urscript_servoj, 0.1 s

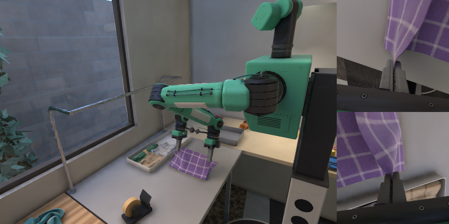R joints 63 16 -91 88 69 -65 -108, 537 65 107, -1 29 -96, 0 96 29, 2. L joints 86 6 -129 118 74 -74 118, 325 65 108, -1 31 -95, 1 -95 -31, 2. Torso joints 793. Base. Camera -39 913 730, 56 -75 -34, -81 -58 -5
servoj([1.0986, 0.2774, -1.5881, 1.5313, 1.2114, -1.1314, -1.8782]) # right
rq_move(249) # right
servoj([1.4945, 0.1041, -2.2591, 2.0618, 1.2943, -1.2864, 2.0530]) # left
rq_move(251) # left
set_torso([0.793])
set_base([0.000, 0.000, 0.0000])

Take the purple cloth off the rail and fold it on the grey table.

servoj([1.0424, 0.3666, -1.5827, 1.5444, 1.2343, -1.0076, -1.9725]) # right
rq_move(252) # right
servoj([1.4303, -0.0102, -2.2628, 1.9187, 1.3557, -1.3418, 2.0327]) # left
rq_move(254) # left
set_base([0.000, 0.000, 0.0003])
